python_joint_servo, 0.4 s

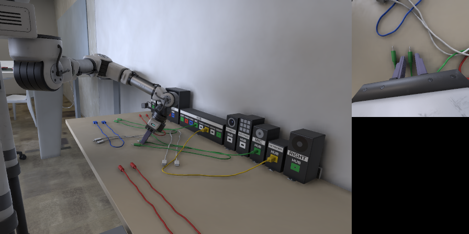R joints -52 94 110 108 -95 -99 166, 621 75 17, -38 33 -86, 66 75 0, 25. Torso joints 622. Base. Camera 211 -796 380, 53 81 -25, 84 -54 4
arm.servo_j([-0.903, 1.647, 1.923, 1.892, -1.665, -1.723, 2.897])
arm.gripper.move(0.025)
torso.move(0.622)
base.move(0.000, 0.000, 0.000)

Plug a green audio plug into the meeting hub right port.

arm.servo_j([-0.902, 1.647, 1.923, 1.891, -1.665, -1.724, 2.897])
arm.gripper.move(0.000)
